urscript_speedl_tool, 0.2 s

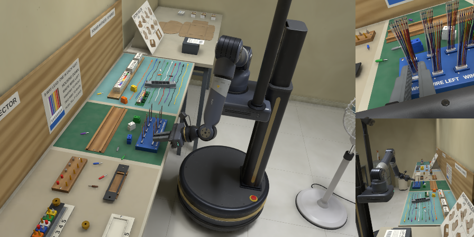R -25 866 1042, -93 34 17, 17 -3 98, 13. Base. Camera 922, 4 59 81, 100 -8 0

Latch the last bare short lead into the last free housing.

speedl(in_tool([-0.021, 0.009, 0.003, -0.06, -0.01, -0.18]), a=5)
rq_move(255)
set_base([0.000, 0.000, 0.00])
